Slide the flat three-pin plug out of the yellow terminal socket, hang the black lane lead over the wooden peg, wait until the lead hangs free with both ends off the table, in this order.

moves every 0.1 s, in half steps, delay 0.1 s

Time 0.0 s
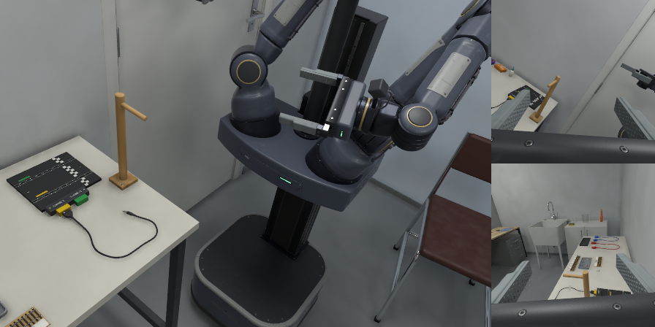C539 R476585509463507407407501537110e567560535 L538596421409507540534459585110e635555451

hold
R500504500 L500504500
R500516500e500518500 L500516500e500518500
R500532500e500536500 L498532501e501536502
R500546500e498542501 L498544501e500544500
R498554501e497540502 L500552500e495540496
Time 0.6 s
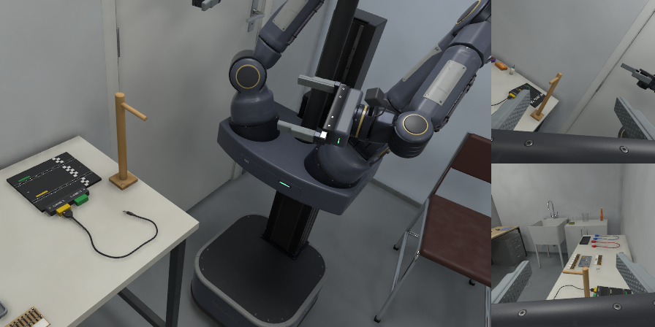C539 R476590509463507407407501537110e567564535 L538601421409507540534459585110e635558450

R498550501e498540504 L501550502e495540496
R500540500e500540500 L500540500e500540500
R501540502e502542499 L500540500e500542500
R501540502e500542500 L500540500e500542500
R498536501e502542499 L499538503e503542501
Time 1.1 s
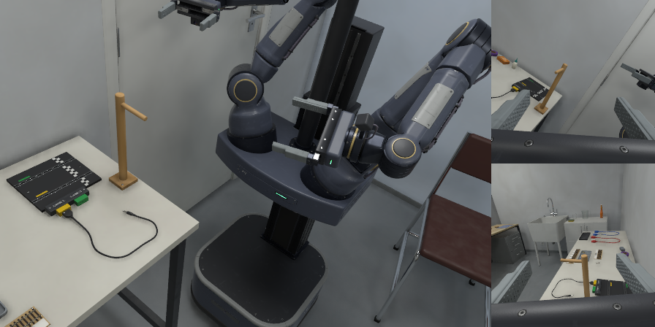C539 R476603509463507407407501537110e567575535 L538614421409507540534459585110e635570450

R498524501e502542496 L498526501e507542508
L500510500
hold
R500500500
hold
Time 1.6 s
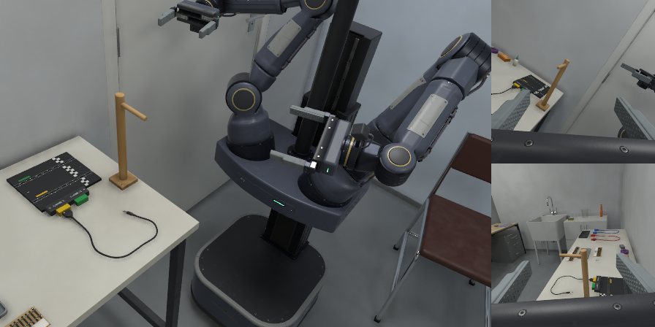C539 R475607509463507408407501538110e567583535 L538618421409507540534459585110e636577451

hold
L493504500499500498460
L481510500497502499460
L464518498495504499460
R500500500 L447528497491506496460
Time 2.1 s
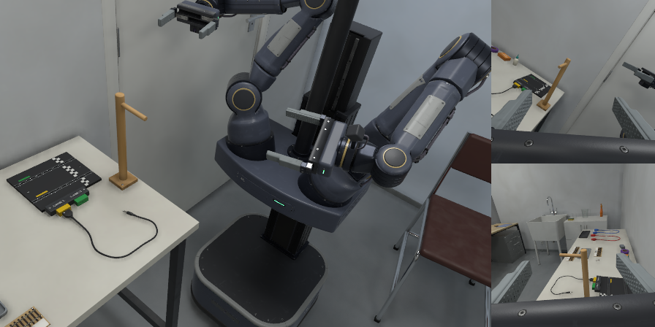C539 R476607509463507407407501537110e567583535 L536620421409508541535460585098e634577449

L431536497488506496474
L418544495485508495500
L413548494484508493500
L410550493484508493500
L406550495484508496500
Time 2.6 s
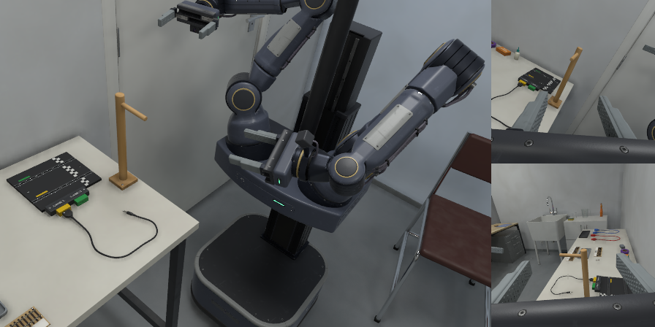C539 R476607509463507407407501538110e567583535 L515631419413518546539469587064e619576434

L408548494484508496500
L410548493484508493500
L407550493484508493500
L407550493483508494500
L410548493483508494500
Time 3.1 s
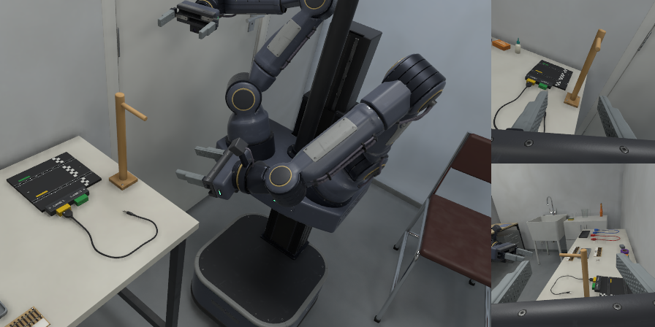C539 R475607509463507408407501538110e567583535 L489645418419530550546479587064e595582420

L410548493484508493500
L409548492484508493500
L407550493483508494500e406546498
L412548492484508496500e409548503
L410548493484508496500
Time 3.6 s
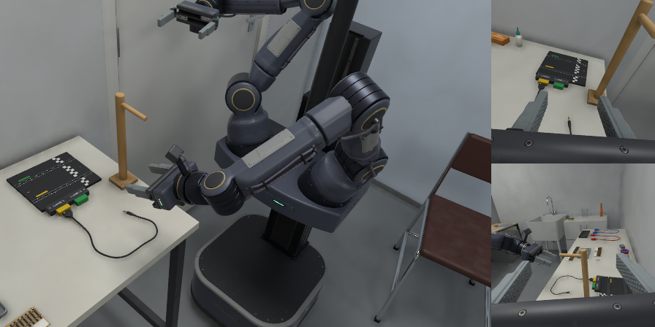C539 R475607509463507408407501538110e567583535 L464659416425542551552490585064e571593416

L410550493484506496500
L412554497485506495500
L416556499488506496500
L419560504489504497500
L427562506492502498500
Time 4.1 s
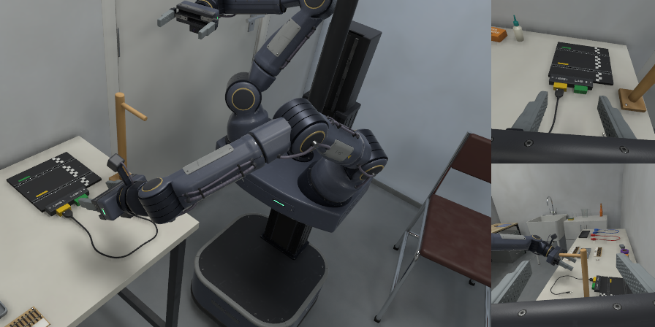C539 R475607509463507408407501538110e567583535 L440674415432552551558498581064e547612418

L439558511
L454548513497500499500
L469534511
L483520506
L494506501
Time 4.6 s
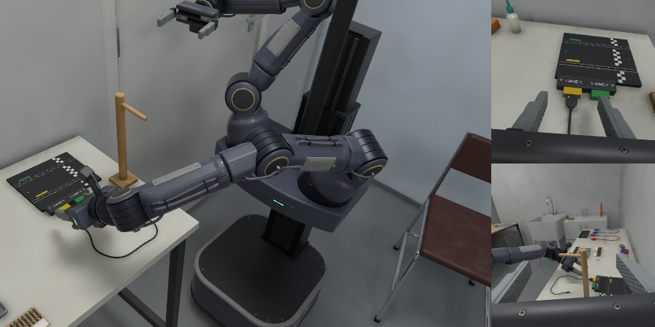C539 R475607509463507408407501538110e567583535 L426687418433555550559499580064e534633421

hold
hold
hold
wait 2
L504496500
hold
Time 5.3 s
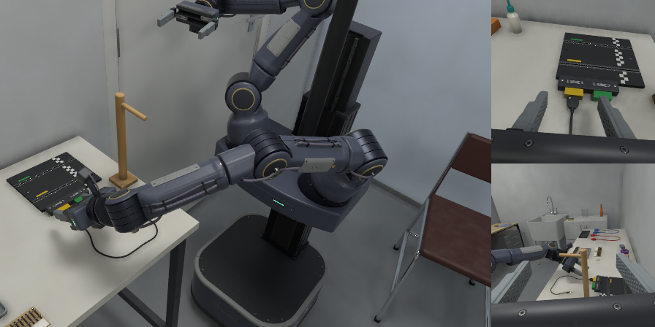C539 R475607509463507407407501537110e567583535 L426688418433555550559500581064e533635421

hold
hold
L498506504501500502476
L495512508
L491522512500502500500
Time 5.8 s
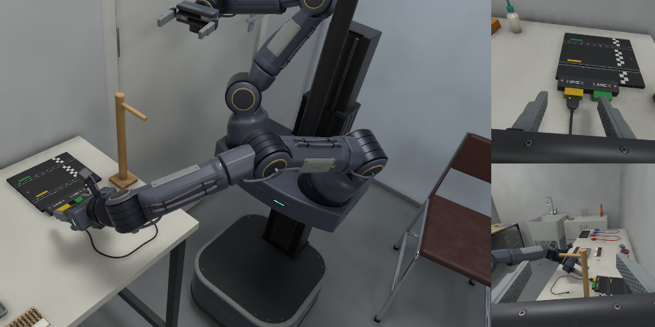C539 R475607509463507407407501537110e567583535 L425689418432554550559500581064e533635421

L486526515
L488530514500502500500
L492524510
L496520505
L499516503
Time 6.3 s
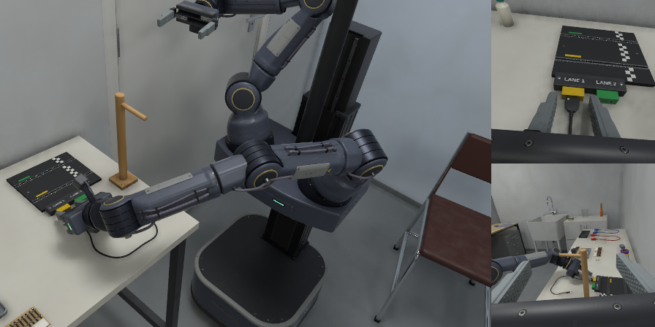C539 R475607509463507407407501537110e567583535 L422696421433555551560500580040e531644423

L501508502
hold
hold
L503498501501500502460
hold
L502498499
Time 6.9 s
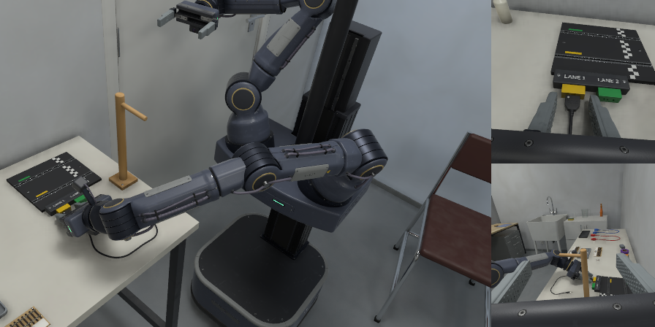C539 R475607509463507407407501537110e567583535 L422697422433554551560500580040e530646423

hold
hold
hold
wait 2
L506498499
L509498495
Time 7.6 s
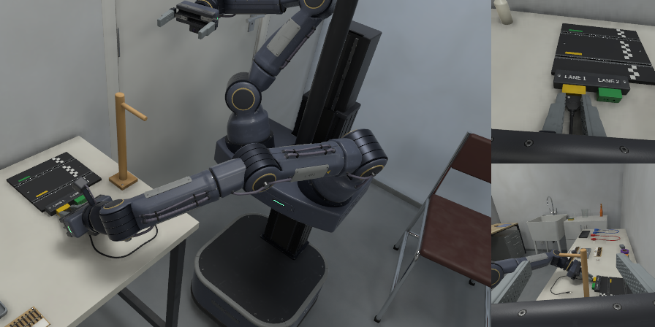C539 R475607509463507407407501537110e567583535 L421697421433554551560500580019e530647423

L512498493
L515498491
L519500489
L520500486
L517500490
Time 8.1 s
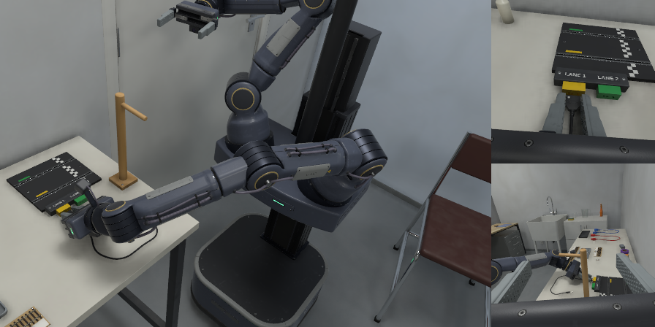C539 R475607509463507407407501537110e567583535 L423697420432553551560500580019e531644421

L510498494
hold
L504498500
hold
hold
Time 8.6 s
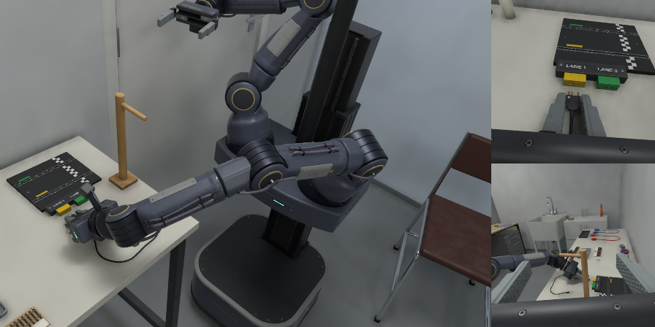C539 R475607509463507407407501537110e567583535 L426698418433554551560500580019e532642420

L501498502498500501515
hold
L503498501500500500500
hold
L502496499
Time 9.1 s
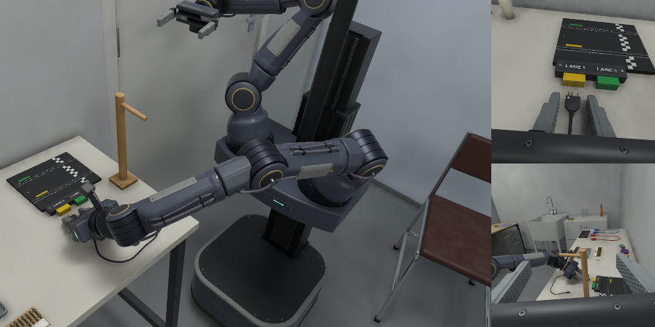C539 R475607509463507407407501537110e567583535 L426698418433554551560500580034e532641420

L503488498
L507478496
L515462491500496500500
L523452484499490498500
L532456476499480498500
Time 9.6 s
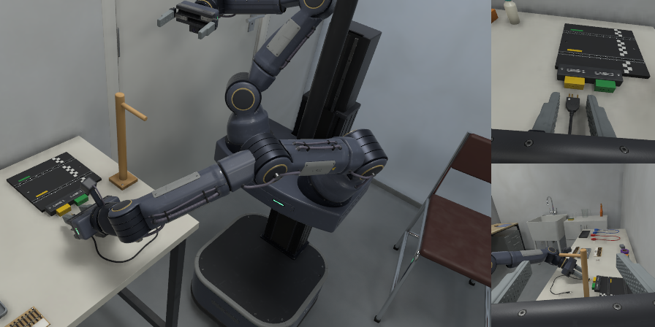C539 R475607509463507407407501537110e567583535 L427692417432554549558500581034e534637420

L538470470500470496500e535410504
L540482469500464496500
L536492471500464496500
L536496471500464496500
L537498473498464497500
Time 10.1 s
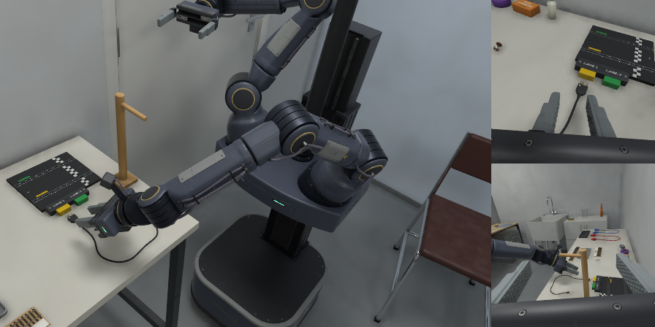C539 R475607509463507407407501537110e567583535 L437687409422557527532498595034e543615420

L536500474498464497500
L537498473500464496500
L539498472500464496500
L539498472500464496500
L539502472499464494500
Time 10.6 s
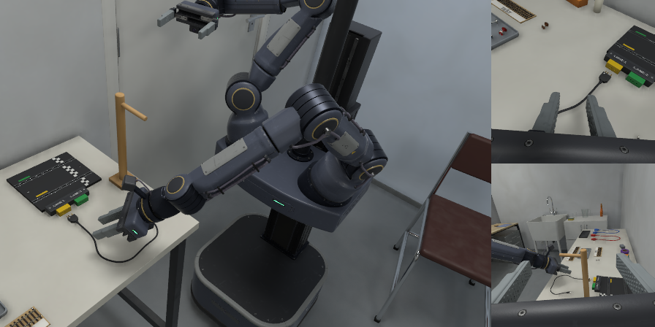C539 R475607509463507407407501537110e567583535 L447687401420560499498499600034e552604420

L540504474499466494500
L542504473500466496500
L544508469498464497500
L540516474499472498500
L536528478499480498500
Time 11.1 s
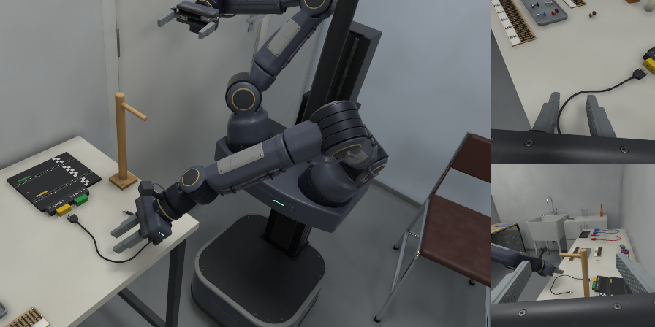C539 R475607508463507407407501537110e567583535 L458688393427563473466500594034e563604408

L525528483499488498500
L514522492500496500500
hold
L504504500
hold
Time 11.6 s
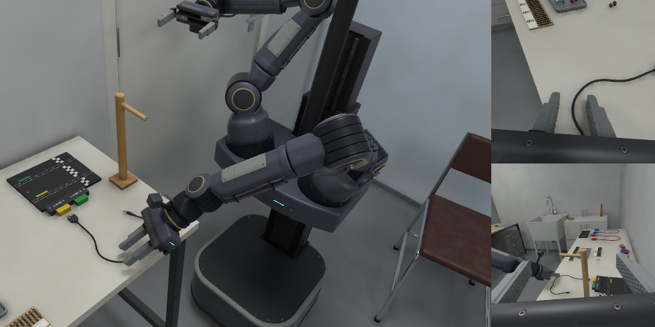C539 R475607509463507407407501537110e567583535 L462694390429564469460500591034e565608403

hold
L501498502
L502502503
L502506503
L504508502
L505508504500500500493
L503508505
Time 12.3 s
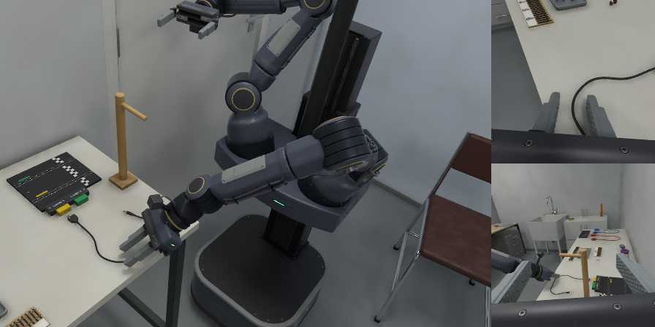C539 R475607509463507407407501537110e567583535 L462696390429564468460500591034e565609403

L502508503
L503508501
L503508501500500500495
L503508501
L500506500
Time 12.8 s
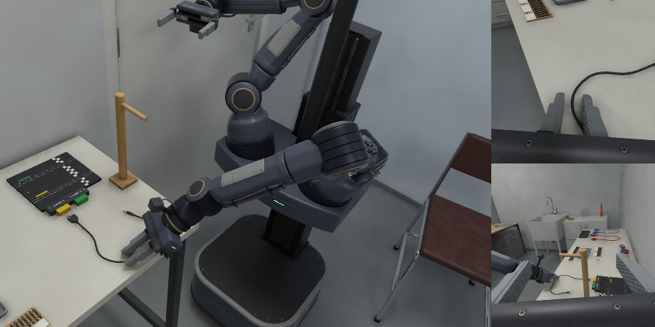C539 R475607509463507407407501537110e567583535 L463698391430564469460500591022e564611401

L501498502
hold
hold
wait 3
L502498499500500500493
hold
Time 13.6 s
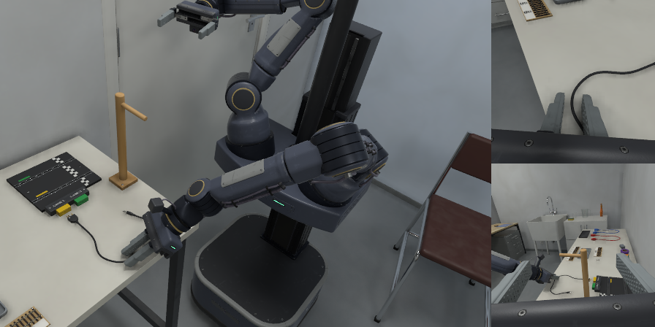C539 R475607509463507407407501537110e567583535 L463698391430564469460500591022e564611401

hold
L501498502500500500493
hold
L500498500500500500497
hold
